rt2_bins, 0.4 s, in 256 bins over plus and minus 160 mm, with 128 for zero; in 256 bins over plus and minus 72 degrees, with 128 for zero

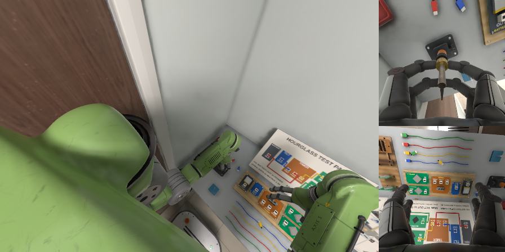R 416 -190 234, 0 0 -100, 0 100 0, 126, tips 18 -74 147, 18 74 147, -18 74 147, -18 -74 147. L 459 133 86, 0 0 -100, -50 -87 0, 14, tips 18 15 130, 18 -15 130, -18 -7 126, -18 6 126. Base. Camera 89 51 836, 48 43 -77, 66 -75 0

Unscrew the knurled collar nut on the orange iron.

0 128 128 128 128 128 128 0 128 128 128 128 128 128 128 128 128 128 128 128 127 116 128 128 128 216 255 128 128 128 128 128 128 128 128 128 128 128 128 128 128 128
